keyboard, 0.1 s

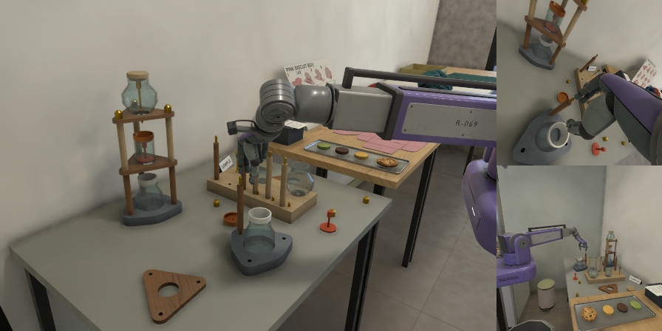R 7 373 817, -1 100 0, -32 0 95, 44, tips 15 19 122, 24 77 123, 6 77 123, -9 32 78, -18 32 70. Base. Camera 587, 1 40 92, 100 -2 0

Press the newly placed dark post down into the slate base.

> f4
